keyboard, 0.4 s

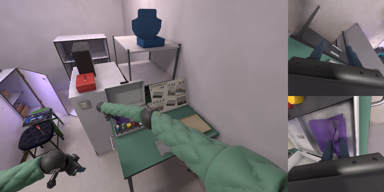R -245 823 730, 46 87 20, -80 50 -34, 18. L -364 713 278, 7 95 30, -84 -11 53, 60. Base. Head -10 37. Camera 853, 0 61 79, 100 -1 0

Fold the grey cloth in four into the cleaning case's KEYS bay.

R> a15 r30 s9 k1 j2 L> a1
